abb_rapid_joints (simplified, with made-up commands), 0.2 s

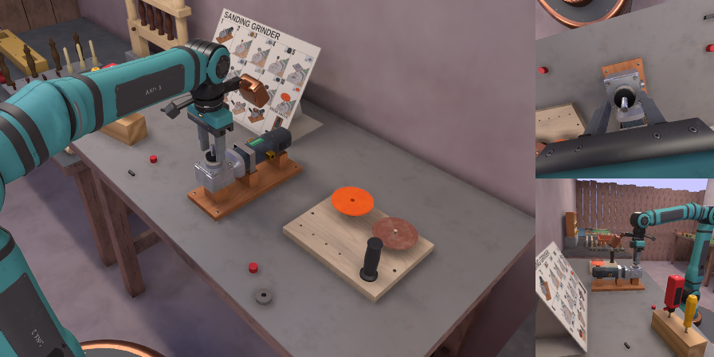R joints -49 -8 109 0 80 18, 397 381 157, 0 0 -100, -51 86 0, 50. Base. Camera 341 -538 810, 16 76 -63, 98 -20 0
MoveAbsJ [-48.5,-8.2,108.6,0.0,79.7,17.6], v10, fine, tool0;
g_MoveTo 49.6;
Set_base [0.0,0.0,0.0];

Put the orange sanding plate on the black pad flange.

MoveAbsJ [-47.8,-8.2,105.3,0.0,83.0,16.9], v150, fine, tool0;
Set_base [-0.1,0.0,0.0];
